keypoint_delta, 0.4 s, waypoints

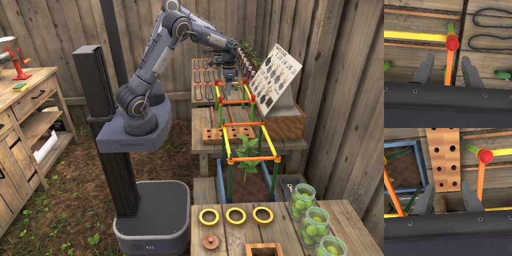R 154 532 1184, 0 100 0, 0 0 100, 45. L 137 564 1520, 0 100 0, 0 0 100, 45. Base. Camera 1561, -3 53 85, 100 6 0

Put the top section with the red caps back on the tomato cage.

R499521579499500501500499501 L513505505499500500498500500 B500500500
